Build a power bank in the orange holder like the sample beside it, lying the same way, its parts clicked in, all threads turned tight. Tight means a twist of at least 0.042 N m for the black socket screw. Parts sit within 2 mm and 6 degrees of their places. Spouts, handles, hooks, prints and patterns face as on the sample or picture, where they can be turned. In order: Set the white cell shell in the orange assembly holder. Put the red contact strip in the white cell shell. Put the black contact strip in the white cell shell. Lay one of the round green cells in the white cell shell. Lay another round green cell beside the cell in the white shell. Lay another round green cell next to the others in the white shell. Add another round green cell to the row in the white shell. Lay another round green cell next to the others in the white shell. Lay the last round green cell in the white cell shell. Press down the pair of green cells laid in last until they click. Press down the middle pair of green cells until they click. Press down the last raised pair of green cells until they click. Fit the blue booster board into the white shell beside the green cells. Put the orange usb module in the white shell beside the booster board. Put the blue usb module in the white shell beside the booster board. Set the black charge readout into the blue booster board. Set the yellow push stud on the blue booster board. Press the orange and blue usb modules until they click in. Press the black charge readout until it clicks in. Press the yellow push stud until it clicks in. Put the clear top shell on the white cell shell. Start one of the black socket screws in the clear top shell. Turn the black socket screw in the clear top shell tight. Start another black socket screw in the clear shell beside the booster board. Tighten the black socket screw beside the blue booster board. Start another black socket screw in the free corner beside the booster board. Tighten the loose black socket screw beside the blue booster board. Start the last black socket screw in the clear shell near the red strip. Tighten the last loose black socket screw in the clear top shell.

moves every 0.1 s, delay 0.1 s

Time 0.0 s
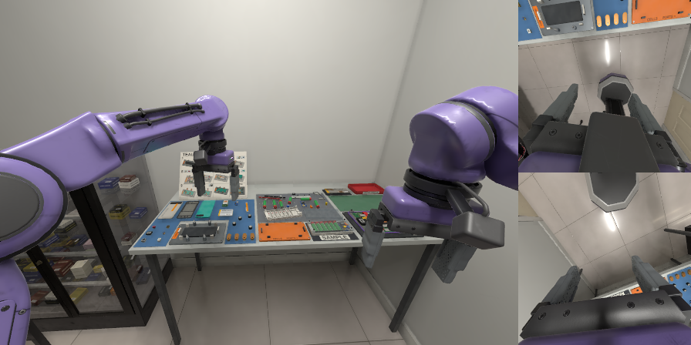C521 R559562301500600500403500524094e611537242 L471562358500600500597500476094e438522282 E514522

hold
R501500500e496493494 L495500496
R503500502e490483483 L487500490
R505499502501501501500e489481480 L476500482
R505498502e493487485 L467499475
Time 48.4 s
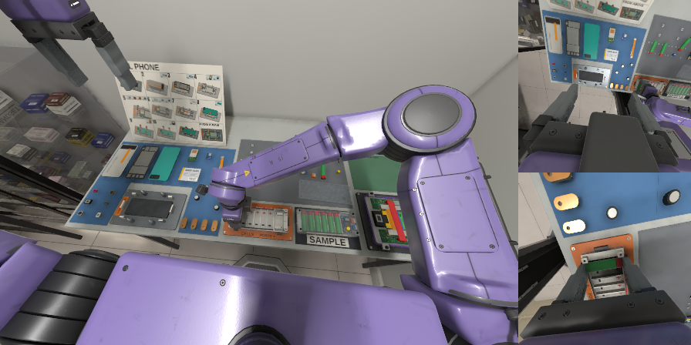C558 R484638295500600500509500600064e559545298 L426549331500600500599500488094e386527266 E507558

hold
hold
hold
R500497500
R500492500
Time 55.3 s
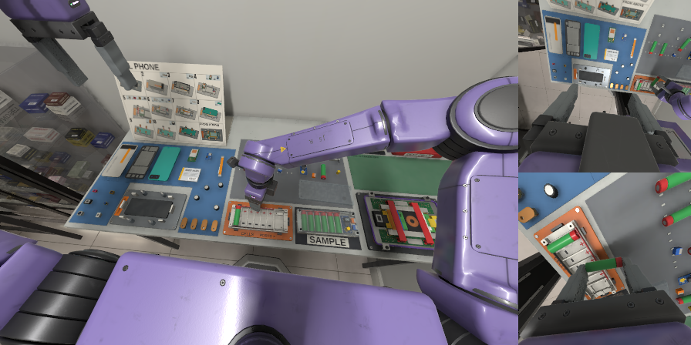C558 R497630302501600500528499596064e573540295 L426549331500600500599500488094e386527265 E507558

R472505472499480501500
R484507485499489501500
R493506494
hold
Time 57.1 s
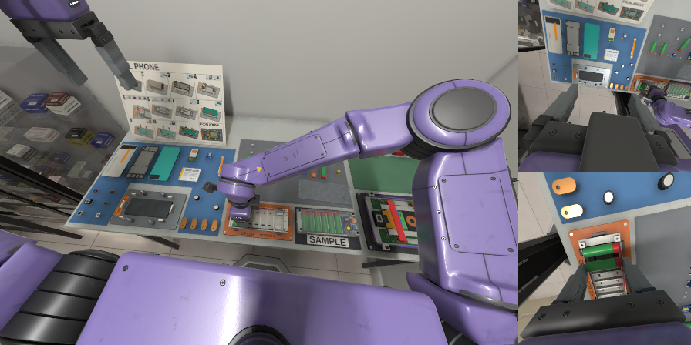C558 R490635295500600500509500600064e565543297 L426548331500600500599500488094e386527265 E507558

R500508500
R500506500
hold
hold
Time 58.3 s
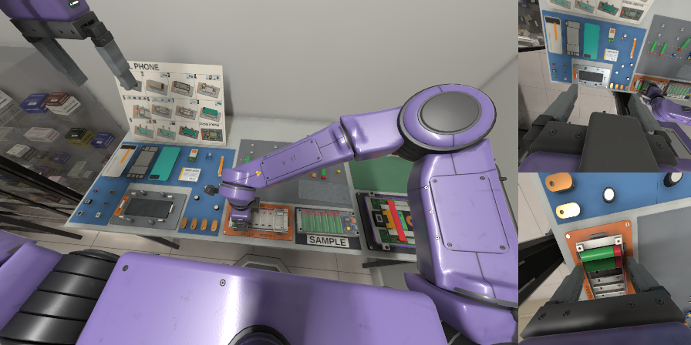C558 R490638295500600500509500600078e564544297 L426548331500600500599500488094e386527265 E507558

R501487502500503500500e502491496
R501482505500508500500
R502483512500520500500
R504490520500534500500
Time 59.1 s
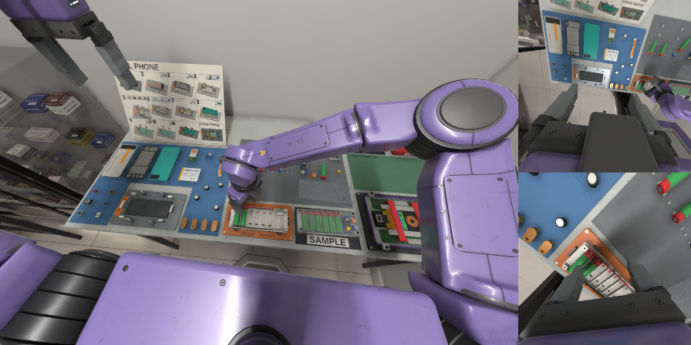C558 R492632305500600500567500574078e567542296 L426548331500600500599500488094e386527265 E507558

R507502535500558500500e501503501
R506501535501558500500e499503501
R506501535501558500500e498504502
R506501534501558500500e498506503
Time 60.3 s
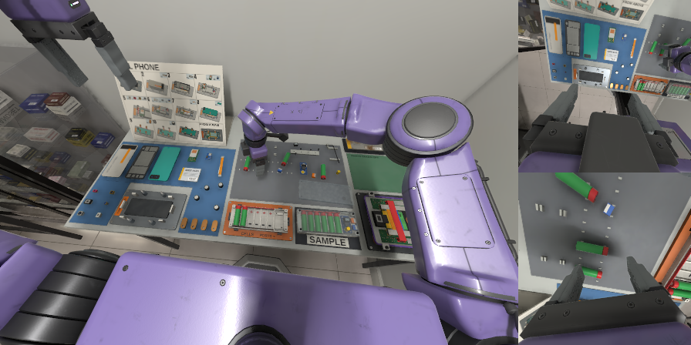C558 R499633344500600500514500401078e565551300 L426549331500600500599500488094e386527265 E507558

R503504515500526500500
R501504507500513500500
R500503502
hold
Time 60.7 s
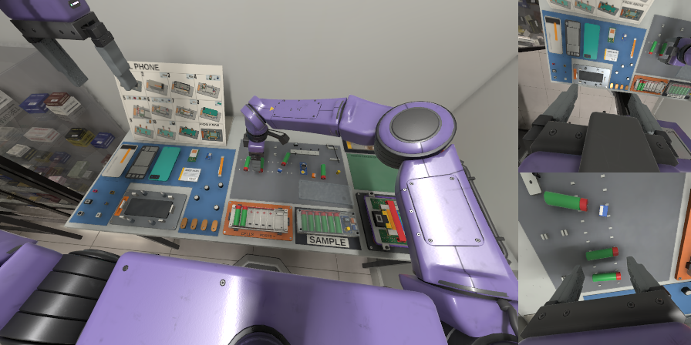C558 R499635348500600500491500400078e563553300 L426549331500600500599500488094e386527265 E507558

hold
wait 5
R502503500
R504506500
R507509500
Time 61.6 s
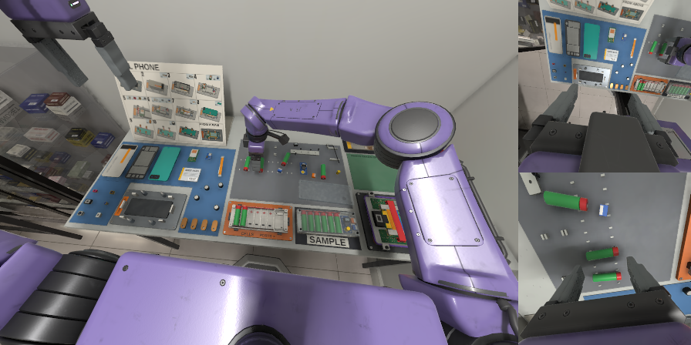C558 R500635348500600500491500400078e563553300 L426549331500600500599500488094e386527265 E507558

R507511500
R506512500
R503513500
R501510500
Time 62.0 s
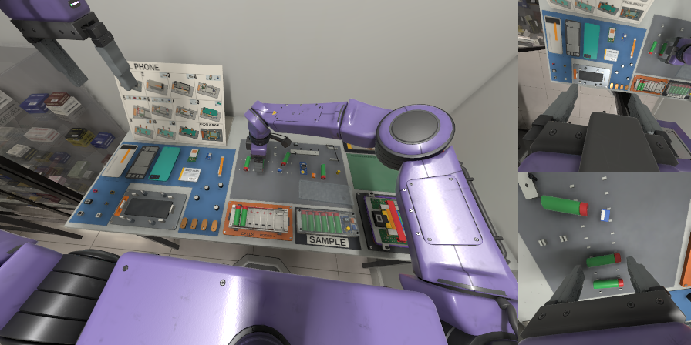C558 R502639348500600500491500400078e565555301 L426549331500600500599500488094e386527265 E507558

R500507500
R500504500
hold
hold
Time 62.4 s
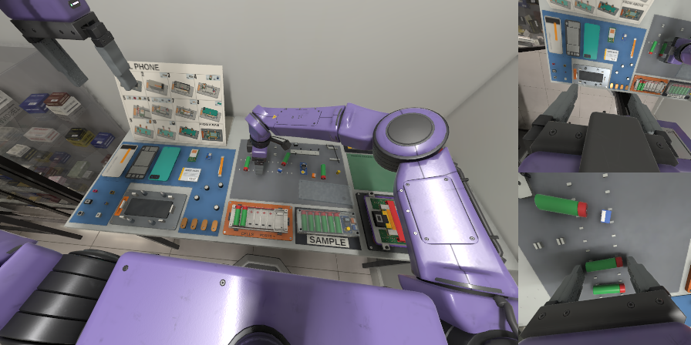C558 R502642348500600500491500400078e564557301 L426549331500600500599500488094e386527265 E507558

hold
R500500500500500500460
R500500500500500500460
R500500500500500500460
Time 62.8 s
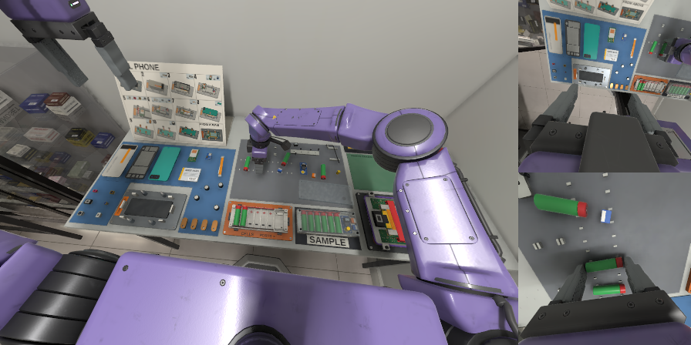C558 R502642348500600500491500400064e564557301 L426549331500600500599500488094e386527265 E507558

R500500499500500500490
R500500499500500500490
R500500500500500500490
R500499500
R500495500
R500489500
R500480500
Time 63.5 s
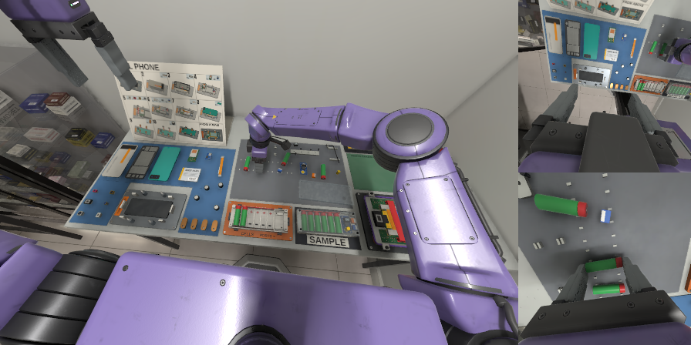C558 R502641348500600500491500400064e565556301 L426549331500600500599500488094e386527265 E507558

R500473498500498500500e501482495
R499473494500491500500
R499479488500481500500
R498488480500467500500
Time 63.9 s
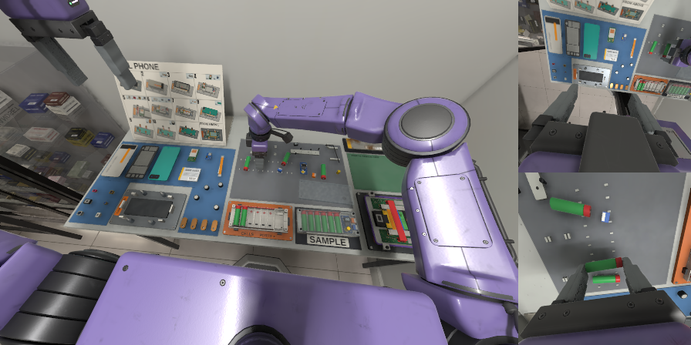C558 R502631346500600500501500400064e566549299 L426548331500600500599500488094e387527265 E507558

R497495473500455500500
R496499468500447500500
R496500466500445499500
R496500466500444499500
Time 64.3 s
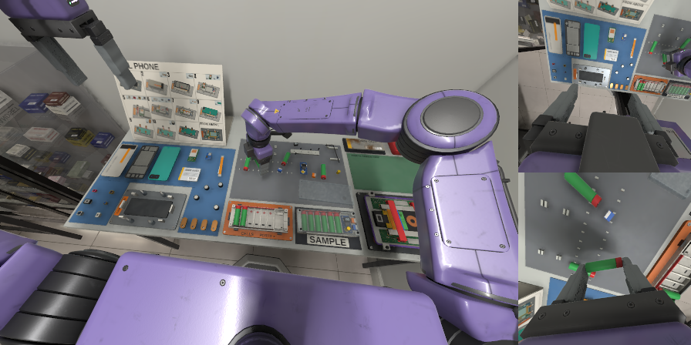C558 R500630336500600500558500419064e570546298 L426548331500600500599500488094e386527265 E507558

R496500466500444500500
R496500466499443500500
R496500466499443500500
R496500466499443499500
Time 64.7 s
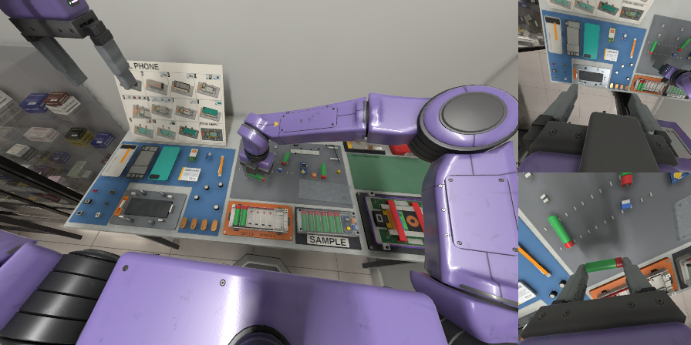C558 R499630323500600500597500477064e572544297 L426548331500600500599500488094e386527265 E507558

R495499466500444500500e501490496
R495499466500444500500
R496500466500444500500
R496500466499443500500
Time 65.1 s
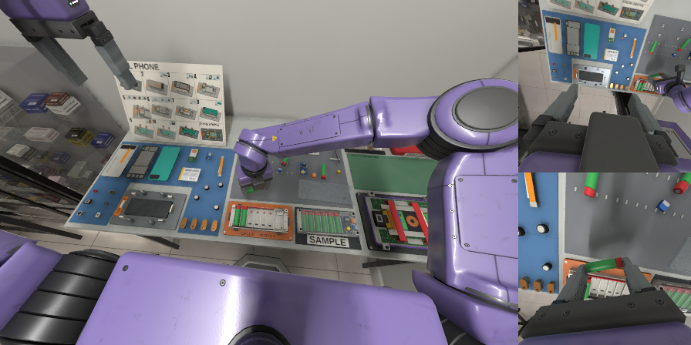C558 R497630311500600501589500546064e572541295 L426548331500600500599500488094e386527265 E507558

R496500466499444500500
R496500467499444500500
R496500468500447500500
R497502474500456500500
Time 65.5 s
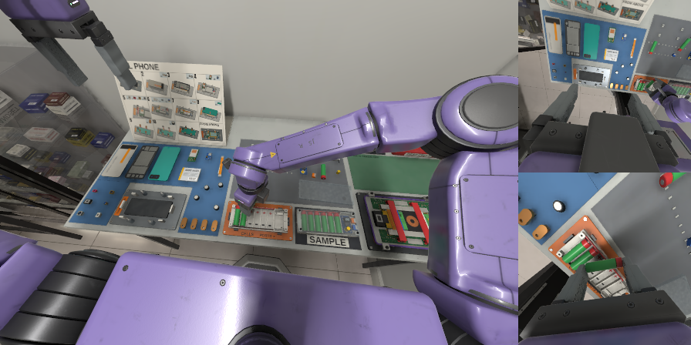C558 R496630299500600500538500593064e572540295 L426548331500600500599500488094e386527265 E507558

R498505481500468500500
R498507490500482500500
R499506496
R500504499
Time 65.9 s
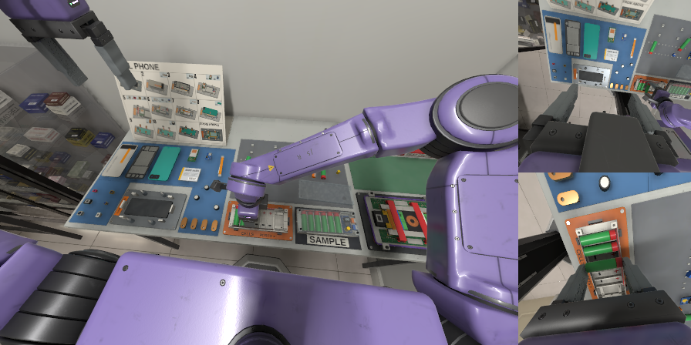C558 R495632294500600500509500600064e570540295 L426548331500600500599500488094e386527265 E507558

hold
hold
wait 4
R500501500
R500502499
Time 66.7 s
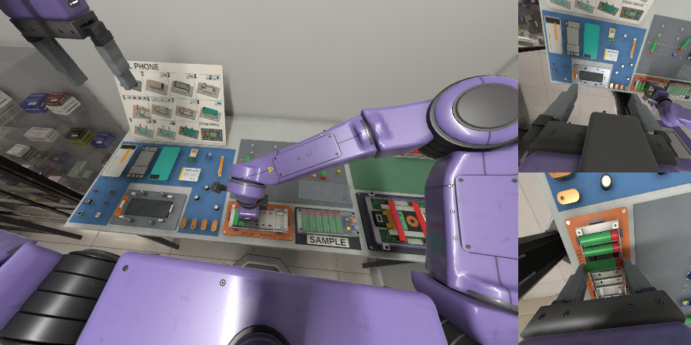C558 R495633294500600500509500600064e570540295 L426548331500600500599500488094e386527265 E507558

R500505499
R500508499
R500510500
R500510500
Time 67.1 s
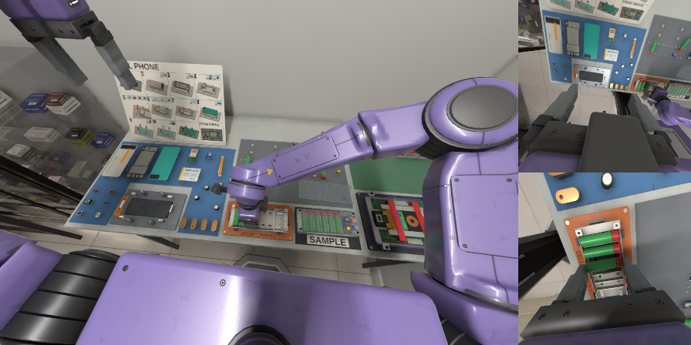C558 R495635294500600500509500600064e570541296 L426548331500600500599500488094e386527265 E507558

R500508500
R500506500
hold
hold
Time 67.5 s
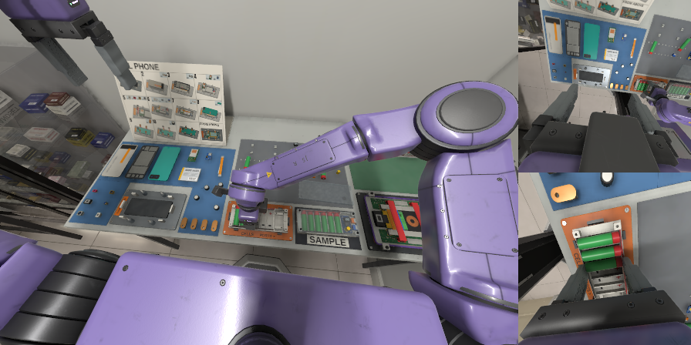C558 R495638294500600500509500600064e569543297 L426548332500600500599500488094e386527266 E507558

R500501500
hold
hold
R500501500500500500514
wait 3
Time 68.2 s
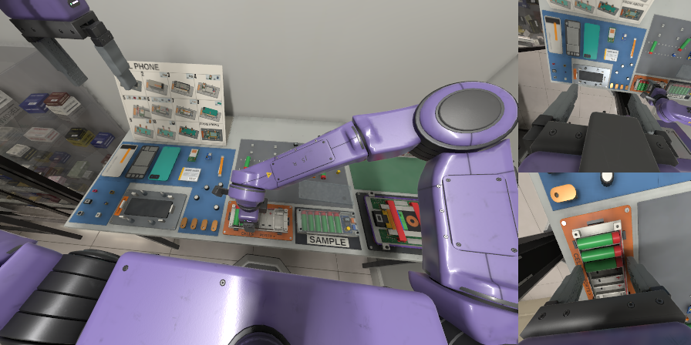C558 R495638294500600500509500600078e569543297 L426548331500600500599500488094e386527265 E507558

R500497500
R500493500
R502488502
R504483507500501500500
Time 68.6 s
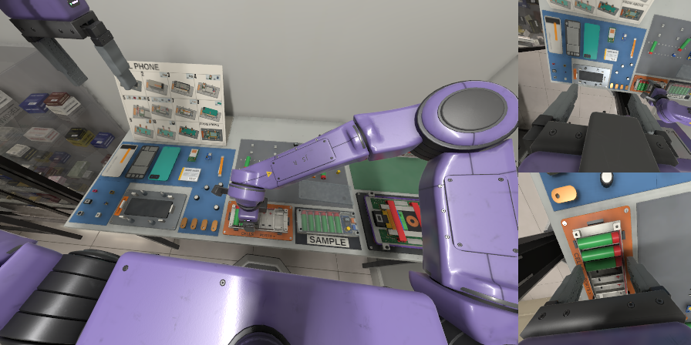C558 R495637294500600500509500600078e569543296 L426548331500600500599500488094e386527265 E507558

R511483518500503500500
R519489533500506500500
R527496547499508500500e523499495
R532500557499509500500
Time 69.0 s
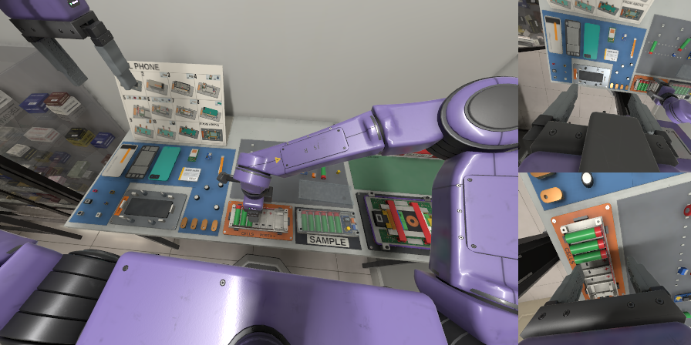C558 R501632304500600500515500599078e576541295 L426548332500600500599500488094e386527266 E507558

R535501561500509500500
R536502562501510499500
R536502562501510499500
R536502563500510500500
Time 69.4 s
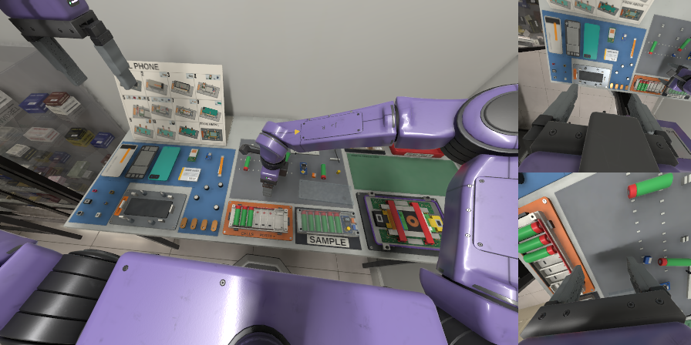C558 R513632327500600500527500596078e583543294 L426548331500600500599500488094e386527265 E507558

R536502562500510500500
R535502560501510500500
R530503552501508499500
R522504539501506500500
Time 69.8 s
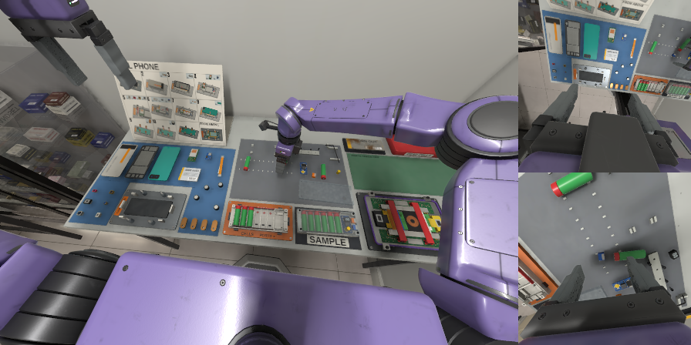C558 R525633346500600499537501593078e584547295 L426548331500600500599500488094e386527265 E507558

R513505524501504500500
R506504512
R502503504
hold
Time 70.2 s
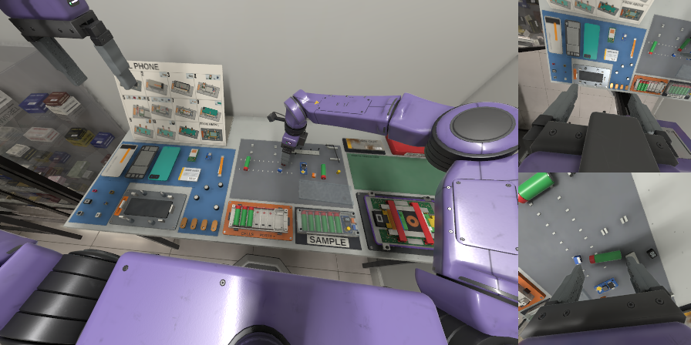C558 R530634355500600500542500591078e583551296 L426548331500600500599500488094e386527265 E507558

hold
hold
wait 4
R498502501
R496505502
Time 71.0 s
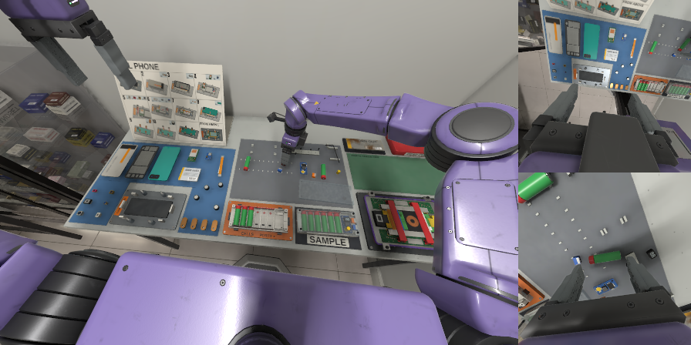C558 R529635355500600500542500591078e583551297 L426548331500600500599500488094e386527265 E507558

R494509503
R494511503
R496512503
R498512501
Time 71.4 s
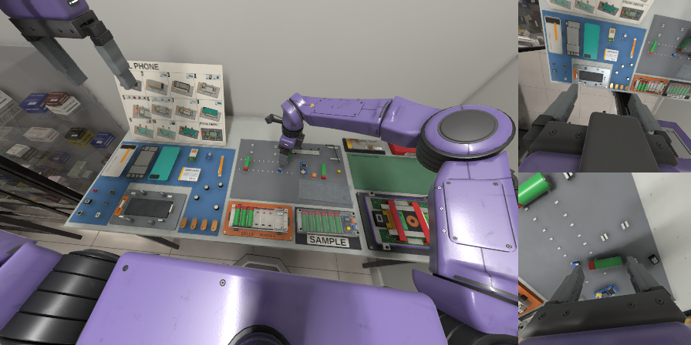C558 R528638356500600500542500591078e581553298 L426548331500600500599500488094e386527265 E507558

R499510500
R500507500
R500504500
R500502500
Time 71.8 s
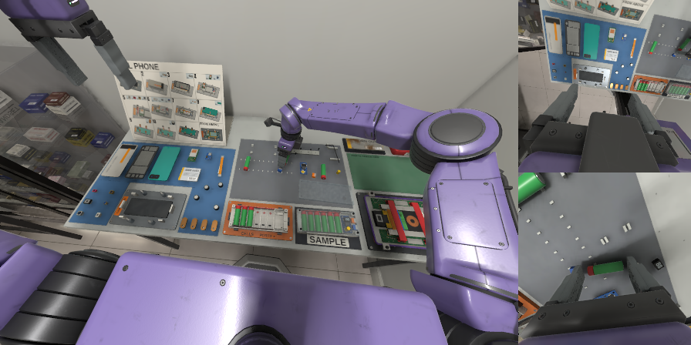C558 R527641356500600500542500591078e580555299 L426548331500600500599500488094e386527265 E507558

hold
hold
hold
R500500500500500500460
R500500500500500500460
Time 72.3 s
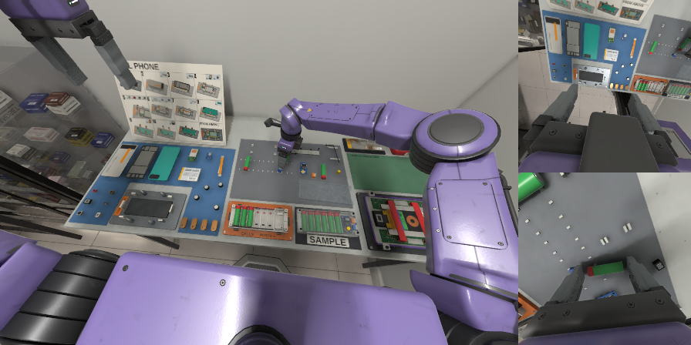C558 R527641356500600500542500591077e580555299 L426548331500600500599500488094e386527265 E507558

R500500500500500500460
R500500500500500500490
R500500500500500500490
R500500500500500500490
R500497500
R500493500
R500484500
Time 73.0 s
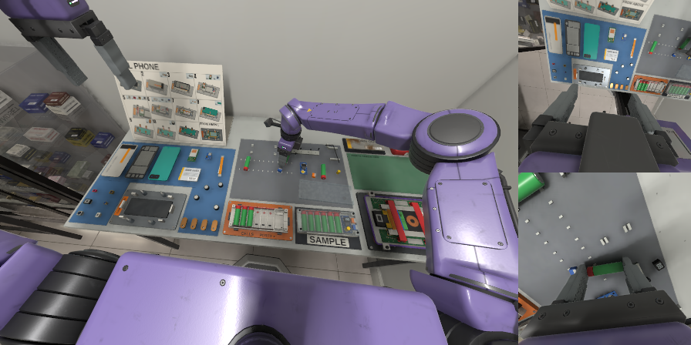C558 R527641356500600500542500591064e580555298 L426548331500600500599500488094e386527265 E507558

R500476499
R499472496500505500500
R496476489499514500500
R491484479499526500500
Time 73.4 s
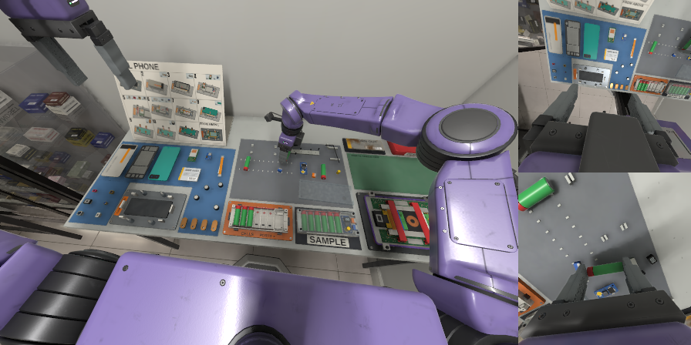C558 R527633355500600501545500589064e582550297 L426548331500600500599500488094e386527265 E507558

R487492469500540500500
R483497461500549500500e504484493
R482499457500555500500
R481500456499557500500
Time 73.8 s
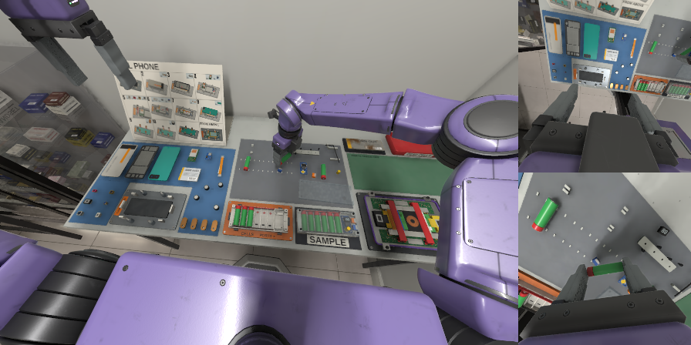C558 R523630346500600501577500564064e583546295 L426548331500600500599500488094e386527265 E507558

R481500456499557500500
R481500456499557500500
R482499456500557500500
R482500455500558500500
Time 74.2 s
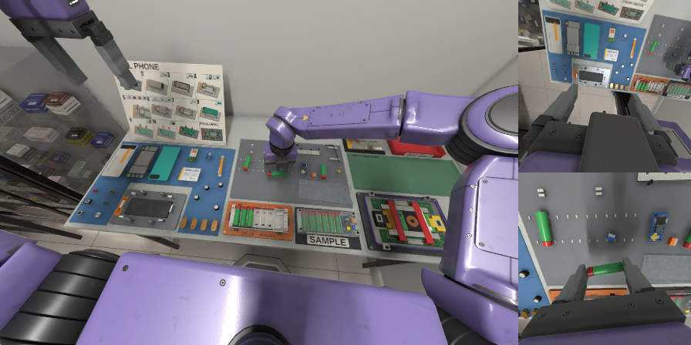C558 R516630330500600500600500498064e583541293 L426548331500600500599500488094e386527265 E507558

R482500455500558500500
R481500456500558500500
R481500456499557500500
R481500456499557501500e487493500
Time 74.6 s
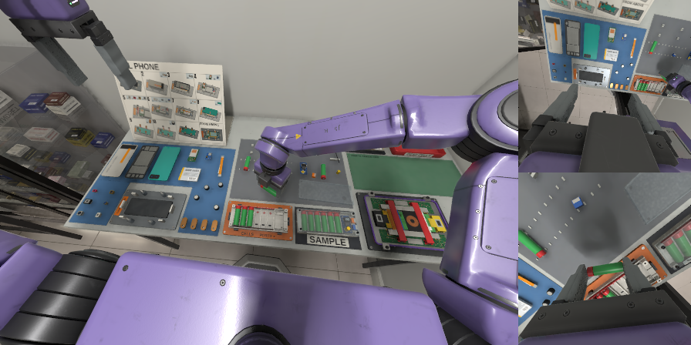C558 R508630312501600501568500426064e580538292 L426548331500600500599500488094e386527265 E507558

R482500457500556501500
R484501462500550500500
R488504470500539500500
R492506481499526500500
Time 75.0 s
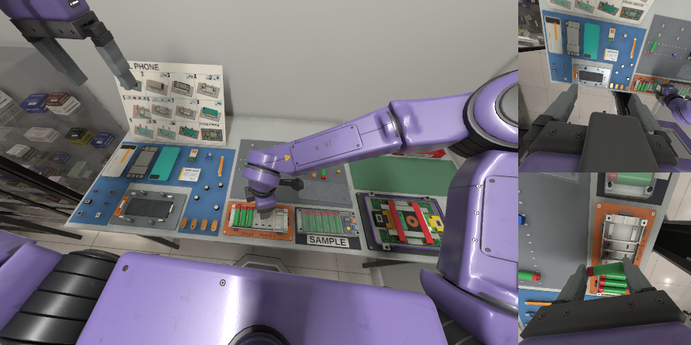C558 R503630298500600501514501401064e576536292 L426548331500600500599500488094e386527266 E507558

R496507490
R499505497
R500503500500501501500
hold
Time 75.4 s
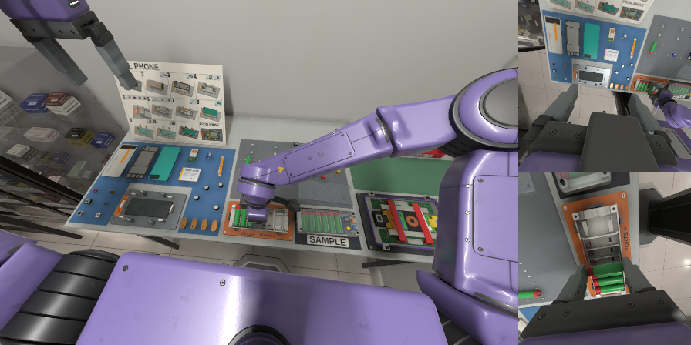C558 R500633293500600500492500400064e574537293 L426548331500600500599500488094e386527265 E507558

hold
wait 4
R500500500
R500502500
R500505500
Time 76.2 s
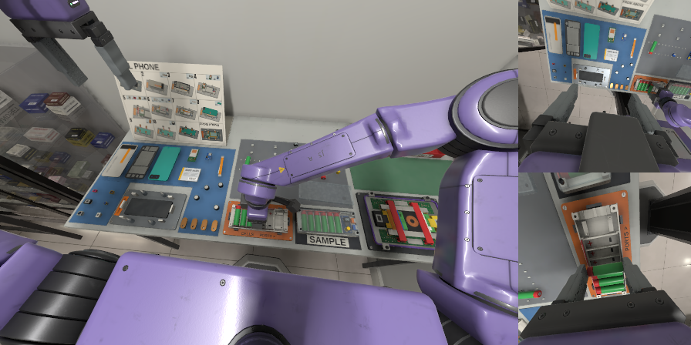C558 R500633293500600500491500400064e574537293 L426548331500600500599500488094e386527265 E507558

R500508500
R500510499e504519508
R500510499e511533512
R500509500e511532511
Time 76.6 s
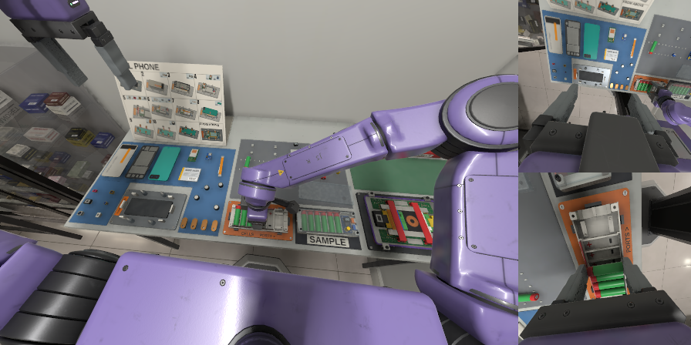C558 R501636293500600500491500400064e575543296 L426548331500600500599500488094e387527266 E507558

R500506501e505519506
hold
hold
R500500500
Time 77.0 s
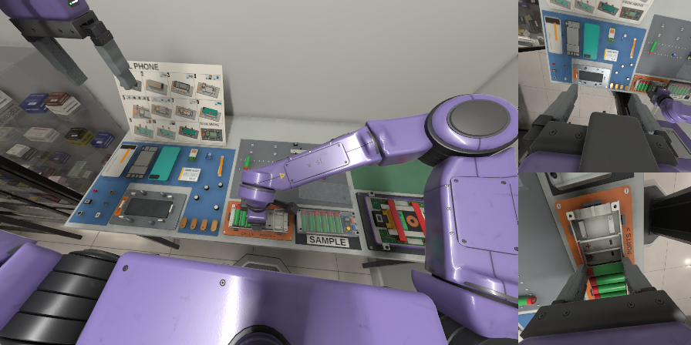C558 R500638293500600500491500400064e577548297 L426548331500600500599500488094e386527266 E507558

hold
hold
R500500500500500500514
hold
hold
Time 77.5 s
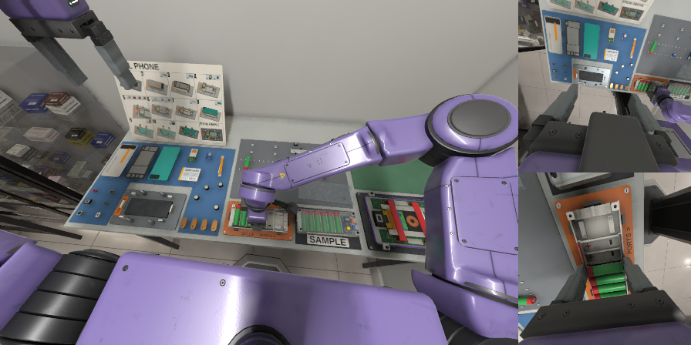C558 R500638293500600500491500400078e577548297 L426548331500600500599500488094e386527265 E507558

hold
R500498500
R501494500
R500488503
R498483509
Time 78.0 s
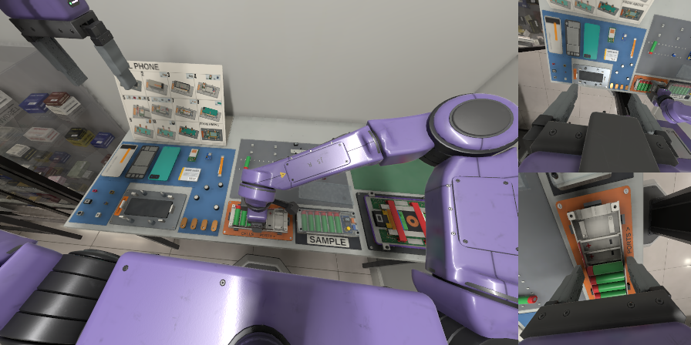C558 R500636294500600500491500400078e577547297 L426548331500600500599500488094e386527265 E507558

R494483522500501500500
R489490538500502499500
R485497554500503499500
R483501565500503500500
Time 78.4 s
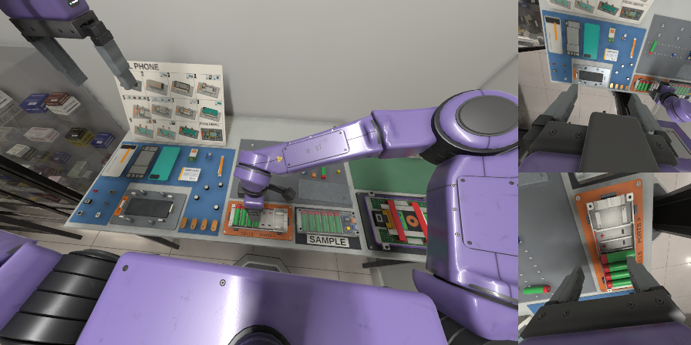C558 R497631306500600500489500401078e574546297 L426548332500600500599500488094e386527266 E507558

R482502570500503500500
R482503571501503500500
R481503570501503500500
R482502568501503501500
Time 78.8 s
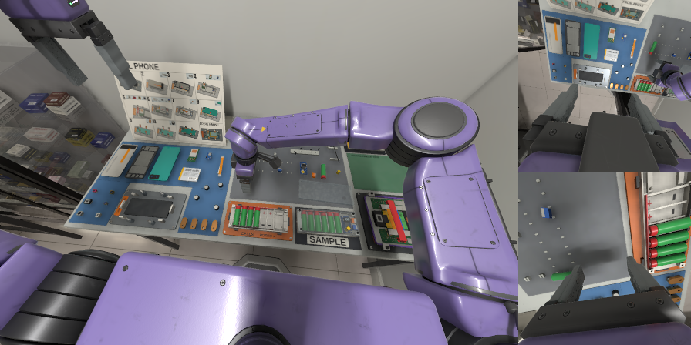C558 R490632331501600499485499401078e564552300 L426548331500600500599500488094e386527265 E507558

R484503560
R488505546501502501500
R492505529
R497504514
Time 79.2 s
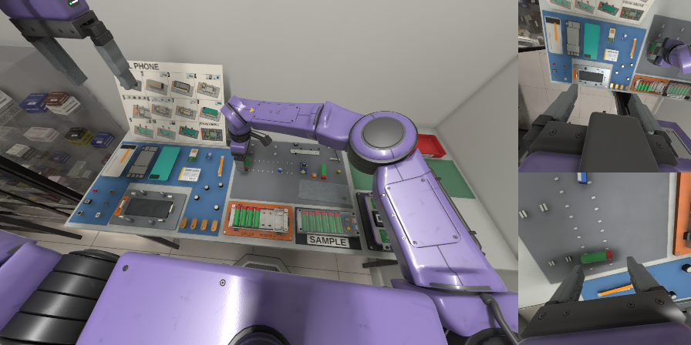C558 R486634349500600499483499401078e552559301 L426548331500600500599500488094e387527265 E507558

R499503505
hold
R500501500
hold
